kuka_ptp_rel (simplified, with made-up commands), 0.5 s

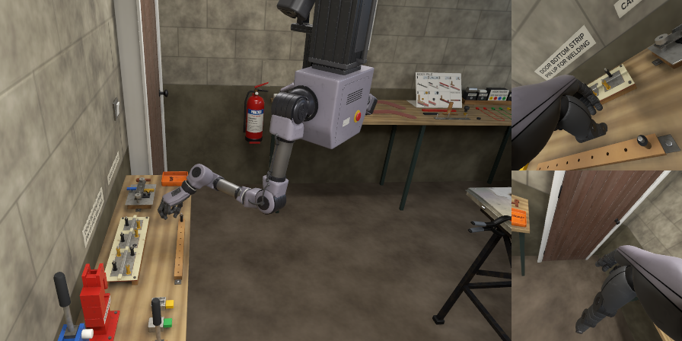R joints 2 62 133 47 -81 37, 454 -396 1216, 0 0 -100, 100 0 0, 96, tips 15 -12 123, 26 105 124, 5 106 125, -16 106 122, -40 102 103. L joints -3 8 93 -31 -68 66, 441 424 940, 6 11 -99, -53 -84 -13, 24, tips 15 -27 124, 22 -66 125, 5 -66 125, -11 -40 66, -27 -38 59. Torso joints 792. Base. Camera -654 1324 1892, 53 -71 -46, -78 -62 5

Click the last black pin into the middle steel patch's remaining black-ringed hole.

L: PTP_REL {A1 0.56, A2 -9.27, A3 -4.69, A4 -9.63, A5 4.85, A6 1.10}
L: GRIP(24.4)
